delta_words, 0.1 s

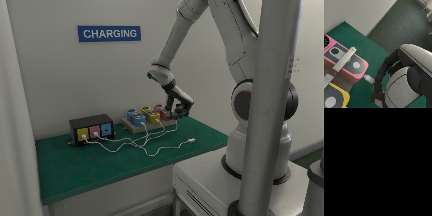R 61 414 1049, -13 99 -2, 85 12 52, 0, tips 25 58 155, 28 76 157, 9 64 89, -14 61 79, -31 59 72. Base. Camera 460, 0 31 95, 100 1 0

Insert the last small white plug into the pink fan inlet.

R left 2 away 3 tipaway 0t502515492i501486492m500500500r500500500l500500501 B500500500
